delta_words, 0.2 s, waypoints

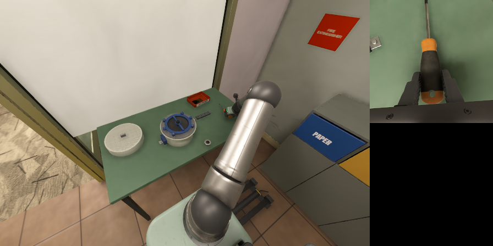R 323 689 732, -10 86 50, 98 0 20, 32. Base. Camera 723, 0 73 68, 100 0 0

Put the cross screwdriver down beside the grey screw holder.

R down 12 near 2 tipaway 0 close 3 B500500500
